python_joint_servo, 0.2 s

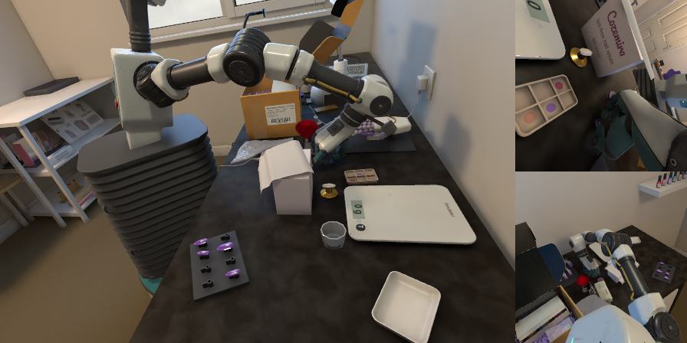R joints -45 125 49 -29 98 -34, 431 -527 753, 12 30 -95, -98 17 -7, 6, tips 17 32 106, 18 62 108, 7 44 71, -10 41 62, -22 40 57. Torso joints 137. Base. Camera -5 -1057 1195, 31 78 -55, 87 -46 -16
arm.servo_j([-0.779, 2.178, 0.860, -0.512, 1.718, -0.593])
arm.gripper.move(0.006)
arm.move_thumb(0.017, 0.032, 0.106)
arm.move_index(0.018, 0.062, 0.108)
arm.move_middle(0.007, 0.044, 0.071)
arm.move_ring(-0.010, 0.041, 0.062)
arm.move_little(-0.022, 0.040, 0.057)
torso.move(0.137)
base.move(0.000, 0.000, 0.000)

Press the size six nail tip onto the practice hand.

arm.servo_j([-0.813, 2.162, 0.808, -0.426, 1.764, -0.567])
arm.move_thumb(0.018, 0.031, 0.107)
arm.move_index(0.019, 0.062, 0.108)
arm.move_middle(0.007, 0.044, 0.073)
arm.move_ring(-0.010, 0.041, 0.064)
arm.move_little(-0.022, 0.040, 0.059)
